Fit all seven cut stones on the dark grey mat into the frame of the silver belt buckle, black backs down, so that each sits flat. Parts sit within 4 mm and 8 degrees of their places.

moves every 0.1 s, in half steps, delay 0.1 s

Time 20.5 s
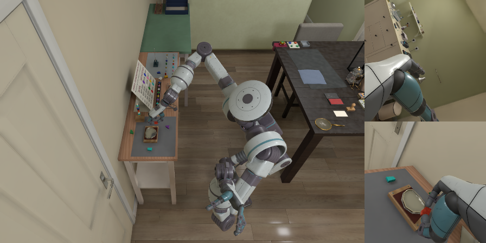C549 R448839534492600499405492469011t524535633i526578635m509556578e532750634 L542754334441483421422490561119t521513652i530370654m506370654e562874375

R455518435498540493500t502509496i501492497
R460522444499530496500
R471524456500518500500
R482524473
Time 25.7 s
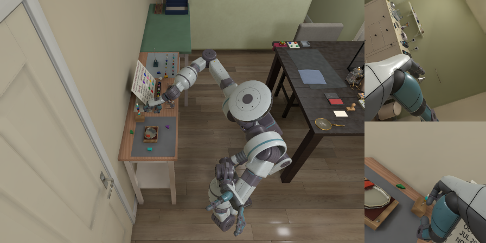C549 R440836566467594503406468489019t524531633i525586636m509554593e558792659 L542754334440483422422490562119t521513652i530370654m506370654e562875375

R506504579508500513500e567666515
R506502591509502512500
R506500599509502510500
R505502612511500504500
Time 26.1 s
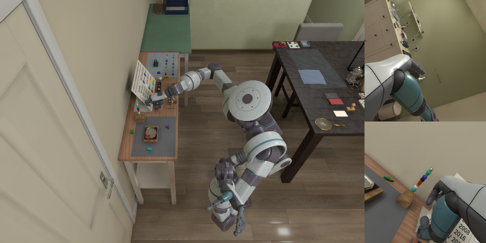C549 R442836583458591508409460487019t524530633i525586636m509554593e573825660 L542754334440483422422490562119t521513652i530370654m506370654e562875375

R506502623511500500500
R508502630511502498500e560554493
R507500632511502498500e553538495
R507500632510502497500e544526496
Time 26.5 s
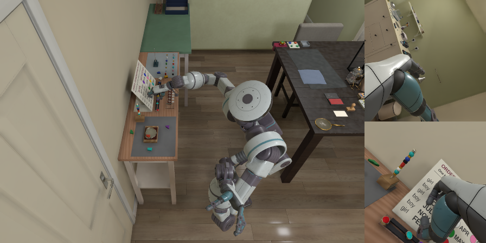C549 R443837610458590515409461484019t524530633i525586636m509554593e585838658 L542754334440483422422490562119t521513652i530370654m506370654e563875375

R505500631510500497500
R506500629510500497500
R505500631506502494500
R505500631502502488500
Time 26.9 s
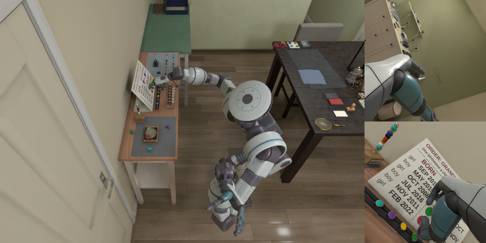C549 R445837637460590520409464482019t524530633i525586636m509554593e592842658 L542754334440483422422490562119t521513652i530370654m506370654e562875375

R504498633498500480500
R502498634493500477500
R502498634488500473500
R502500634483502471500
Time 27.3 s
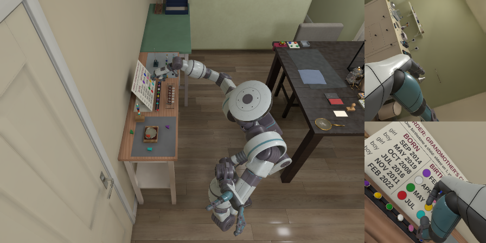C549 R446837665473595516405476482019t524530633i525586636m509554593e587834660 L542754334440483422422490562119t521513652i530370654m506370654e562875375

R502502634483500471500
R502512634483500475500
R504524628486500480500e447422507
R505538614490502486500
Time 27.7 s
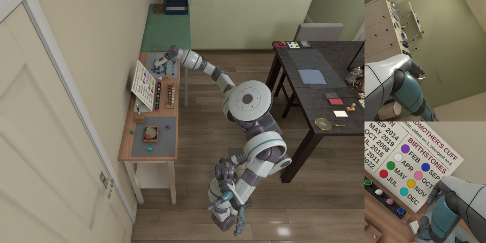C549 R447839692492600503402492483019t524530633i525586636m509554593e576819662 L542754334440483422422490562119t521513652i530370654m506370654e562875375

R504546592496502492500
R503554565
R503552541
R501542522
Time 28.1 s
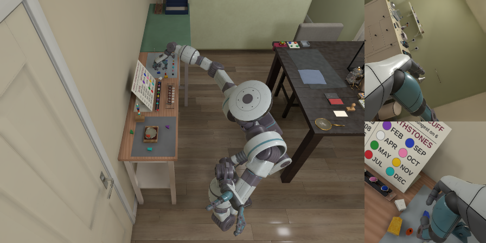C549 R448848709497600498401496484019t524530633i525586636m509554593e570813662 L542754334440483421422490561119t521513652i530370654m506370654e563875375

R500530511
hold
R500506500
hold
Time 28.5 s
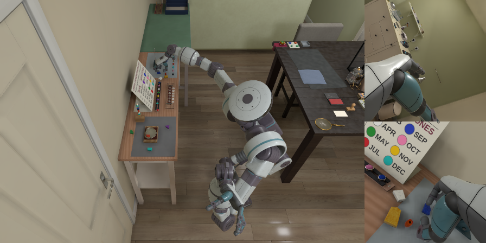C549 R448853711496600499401496484019t524530633i525586636m509554593e570813662 L542754334441483421422490561119t521513652i530370654m506370654e563875375

hold
hold
R496502501
R493504502
R493506502
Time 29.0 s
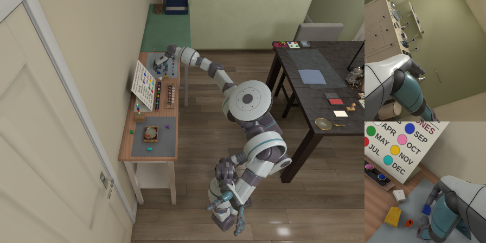C549 R448854711496600499401496484019t524530633i525586636m509554593e570812662 L542754334441483421422490561119t521513652i530370654m506370654e563875375

R494506504
R494508504
R492506504
R493508502
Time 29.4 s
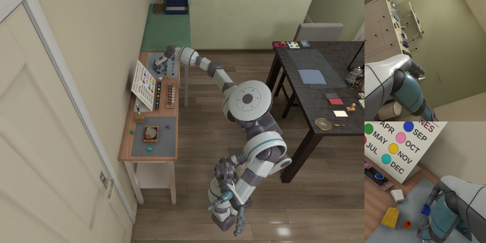C549 R447855712496600499401496484019t524530633i525586636m509554593e568811661 L542754334441483421422490561119t521513652i530370654m506370654e563875375

R493506502
R492510504
R492510504
R500500500
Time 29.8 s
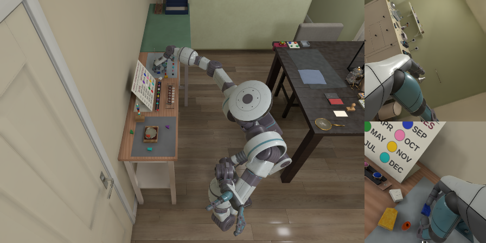C549 R445856712496600499401496484019t524530633i525585635m509554593e566808661 L542754334441483421422490561119t521513652i530370654m506370654e563875375

hold
hold
hold
hold
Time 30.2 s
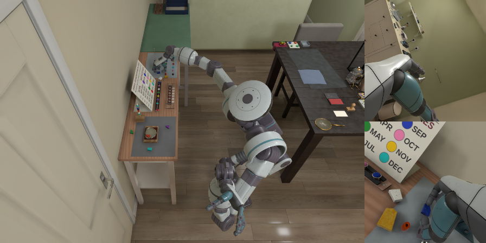C549 R445856712496600499401496484019t524530633i525586635m509554593e567809661 L542754334441483421422490561119t521513652i530370654m506370654e563875375

R500502500
hold
R500500500
R498498499
R492496497
R484496497
R482502496
R490510499i500499500
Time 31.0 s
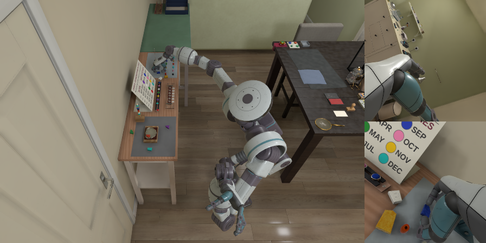C549 R443856712496600499401496484019t524530633i525586635m509554593e565806661 L542754334441483421422490561119t521513652i530370654m506370654e563875375

R497512501t500504500i501496500
Rt500505500i501495500
Ri501495500
Ri500495500
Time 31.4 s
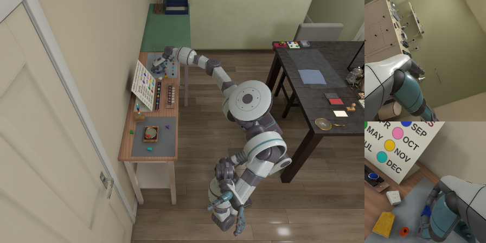C549 R442858712496600499401496484014t525534633i526582635m509554593e564805661 L542754334441483421422490561119t521513652i530370654m506370654e563875375

Rt500498499i500499499
Rt500501498i500497498m500500498
Rt500505497i501494497m500499496
Rt501507497i501493497
